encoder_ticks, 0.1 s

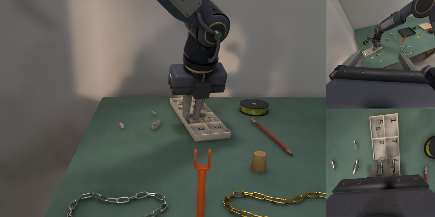R joints 1 60 -11 68 13 45 99, 630 -183 843, 15 32 -93, 90 -43 0, 13. L joints -26 -7 -7 122 41 30 99, 399 33 1198, 47 -74 -48, -87 -49 -11, 110. Torso joints 537. Camera 121 -756 1143, 56 75 -36, 80 -60 0
2058,2726,1924,2824,2200,2555,3179,13,1752,1972,1974,3434,2518,2388,3174,110,537

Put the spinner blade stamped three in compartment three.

2060,2728,1925,2825,2200,2552,3177,13,1752,1973,1974,3434,2518,2388,3174,110,537
